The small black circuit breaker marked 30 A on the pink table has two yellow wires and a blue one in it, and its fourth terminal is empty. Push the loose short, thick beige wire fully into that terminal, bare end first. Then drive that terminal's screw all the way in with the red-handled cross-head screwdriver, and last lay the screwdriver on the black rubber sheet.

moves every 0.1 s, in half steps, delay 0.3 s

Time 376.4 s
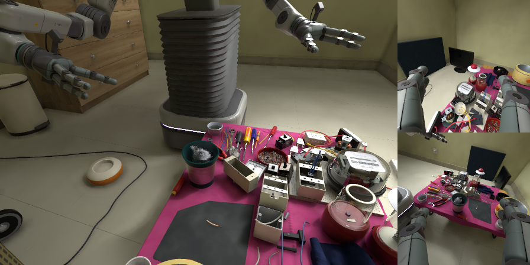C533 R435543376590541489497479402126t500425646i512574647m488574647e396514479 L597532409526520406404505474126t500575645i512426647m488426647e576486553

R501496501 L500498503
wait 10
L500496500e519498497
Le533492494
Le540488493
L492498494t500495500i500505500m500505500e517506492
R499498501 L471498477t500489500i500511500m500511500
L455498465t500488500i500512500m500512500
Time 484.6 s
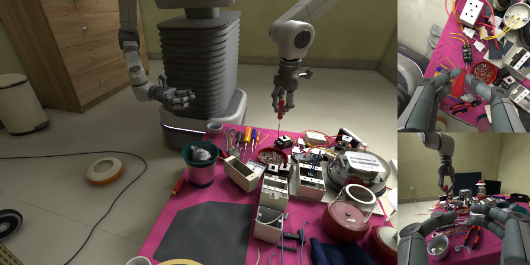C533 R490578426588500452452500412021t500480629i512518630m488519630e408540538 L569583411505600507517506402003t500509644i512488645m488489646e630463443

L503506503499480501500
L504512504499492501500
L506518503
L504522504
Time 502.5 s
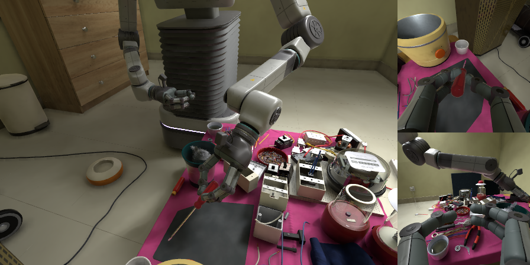C533 R489578426588500452452500412021t500480629i512518630m488519630e408540538 L499595331440562449439506579004t500509644i512488646m488489646e585530439

L515540511
L515540513
L515538513t500487493i500511496m500512495
L512534510t500485492i500513495m500513494
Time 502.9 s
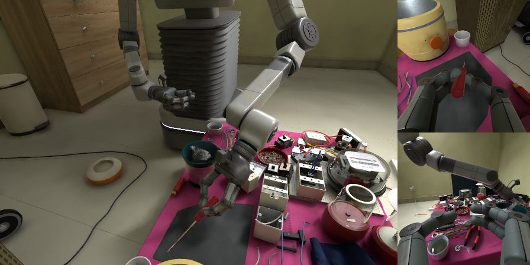C533 R489578426588500452452500412021t500480629i512518630m488519630e408540538 L500606331440561448439507579004t500509644i512488646m488488647e580531438

L510526508t500485493i500514495
L508518506t500486493m500514493
L504508504
hold
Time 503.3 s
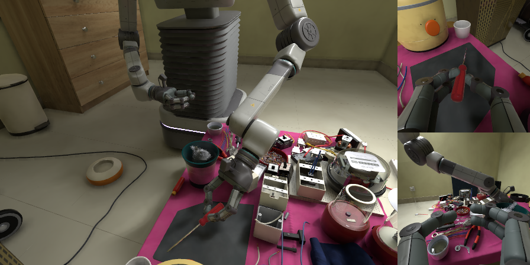C533 R489578426588500452452500412021t500480629i512518630m488519630e408540538 L503614333439560448439507579005t500509644i512485646m488488648e580531437

hold
hold
L501500501t500488495i500512496m500512494
L501504501t500490496i500511497m500511495
L500504500t500491496i500510497m500510495
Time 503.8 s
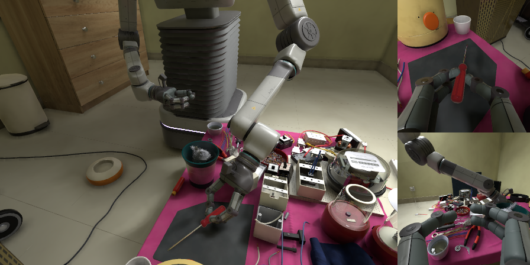C533 R489578426588500452452500412021t500480629i512518630m488519630e408540538 L504616334439560448439507579005t500509644i512485646m488488648e580530436

L499502501t500492496i500509498
L499502501t500492497i500508499m500509496
L499504501
L500496503500500500500t500493497i500507499m500508496
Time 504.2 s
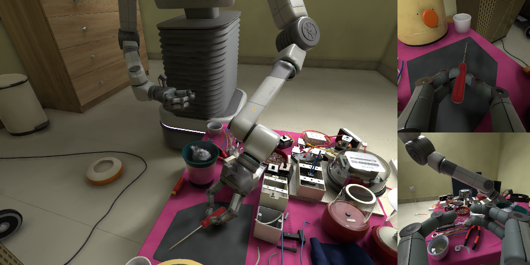C533 R489578426588500452452500412021t500480629i512518630m488519630e408540538 L504618334439561448439507579006t500509644i512486646m488488648e579530435

L499494501501500499500
Lt500492497
hold
hold
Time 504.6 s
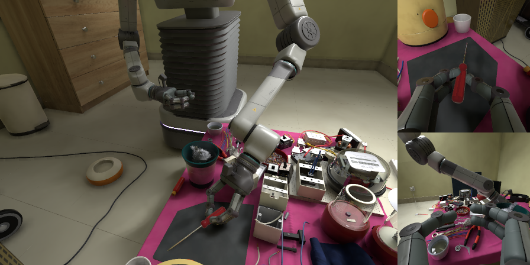C533 R489578426588500452452500412021t500480629i512518630m488519630e408540538 L504618334439560448439507579006t500510645i512486646m488488648e579530435

hold
L496494498510500488500t500493497i500506499
L493492498518498478500t500494497i500505499m500507496
L493494498521498473500t500494498i500504500
L496498498521498470500t500494498m500506497
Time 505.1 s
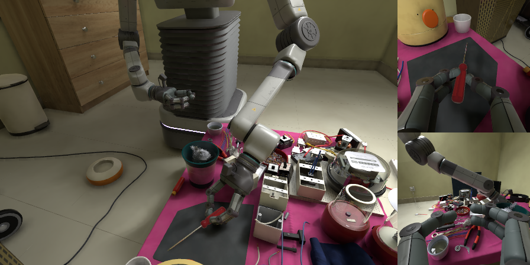C533 R489578426588500452452500412021t500480629i512518630m488519630e408540538 L504618334439560448439507579006t500510645i512486646m488488648e579530436

L496498496521498470500t500494498i500502501
L493496495523496471500i500501501
L494498497523496471500t500494498i500499502m500507497
L494496497523498471500t500495498
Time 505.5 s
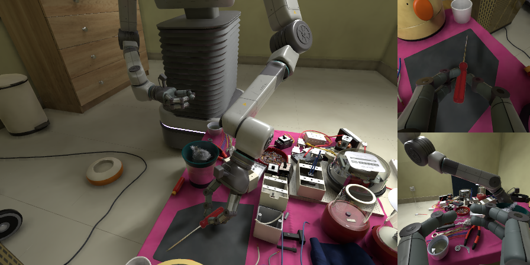C533 R489578426588500452452500412021t500480629i512518630m488519630e408540538 L503617333451576457440506579008t500511645i512487645m488486648e574532435

L494496497521498473500
L494498497518498475500t500496498m500506497
L496496498512498484500t500498499m500502499
Lt500500499i500499500m500499500
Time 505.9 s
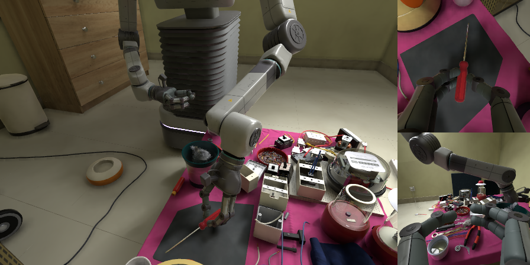C533 R489578426588500452452500412021t500480629i512518630m488519630e408540538 L502618333469590469439506579010t500512646i512486646m488484649e566530429

Lt500501500m500499500
Lt500501500i500498500m500498500
Lt500502500i500497500m500498500
Lt500506500i500494500m500495499
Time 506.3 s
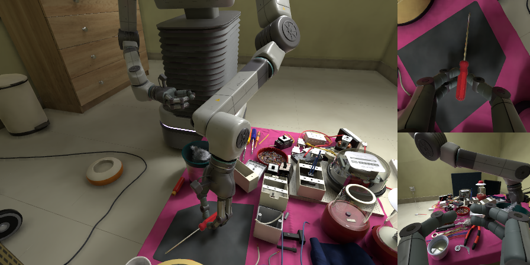C533 R489578426588500452452500412021t500480629i512518630m488519630e408540538 L502618332480595477439506579012t500513646i512485647m488482649e559528424

Lt500511500i500489500m500492499
Li500492500m500494498
Li500497500m500497499
Lm500500499
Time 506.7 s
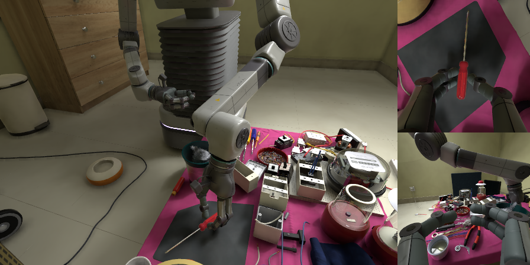C533 R489578426588500452452500412021t500480629i512518630m488519630e408540539 L502618332480595477439506579018t500516646i512482647m488480649e559528424

hold
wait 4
L501490501
L501482501
L501470501
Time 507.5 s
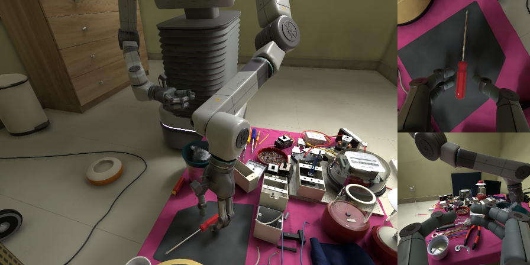C533 R489578426588500452452500412021t500480629i512518630m488519630e408540538 L502618332480595477439506579033t500525646i512476647m488475647e559528424

L500458503
L503442506e531494499
L504428510499500501500e542492502
L508416517497500503500
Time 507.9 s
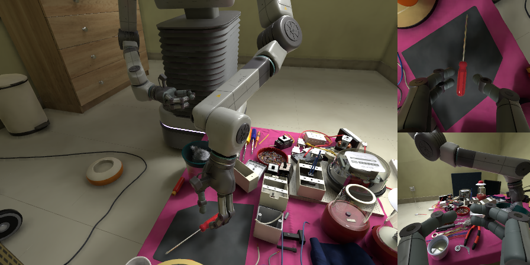C533 R489578426588500452452500412021t500480629i512518630m488519630e408540538 L502614332480595477439506579033t500525646i512476647m488475647e560528425

L507408523497502506500
L509404527497502506500
L509406527497500506500
L510416526497500506500
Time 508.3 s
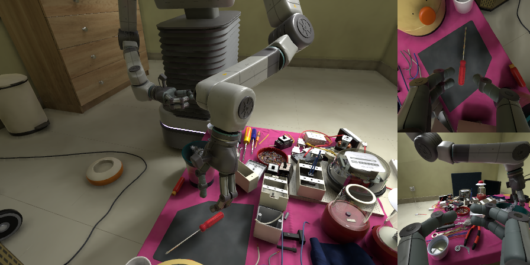C533 R489578426588500452452500412021t500480629i512518630m488519630e408540539 L503599335479595475439507579033t500526646i512476647m488475647e570527426

L509430522497500506500e535488506
L506450516
L502466511499500501500
L500484506
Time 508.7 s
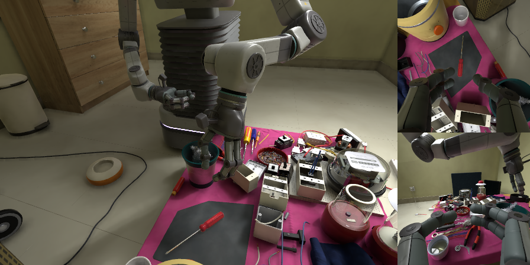C533 R489578426588500452452500412021t500480629i512518630m488519630e408540538 L505581340475593473439506579033t500526646i512476647m488475647e581526430

hold
L500496500
hold
hold
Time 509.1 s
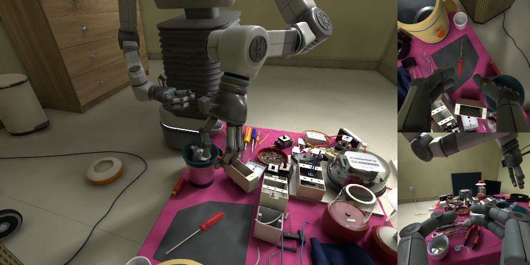C533 R489578426588500452452500412021t500480629i512518630m488519630e408540538 L505576342474592472439507579033t500526646i512476647m488475647e585524430

hold
hold
hold
hold
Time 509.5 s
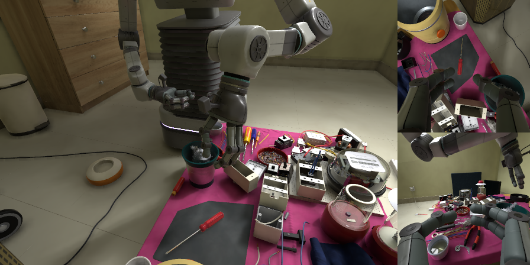C533 R489578426588500452452500412021t500480629i512518630m488519630e408540538 L505576342474592472439506579033t500526646i512476647m488475647e585524430

hold
hold
hold
hold
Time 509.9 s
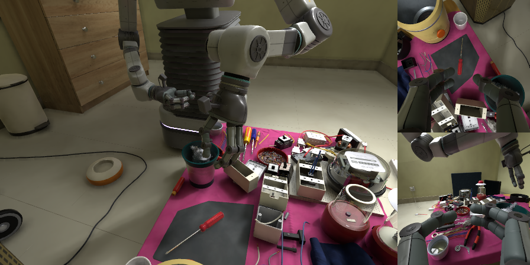C533 R489578426588500452452500412021t500480629i512518630m488519630e408540538 L505576342474592472439506579033t500526646i512476647m488475647e585524430

done
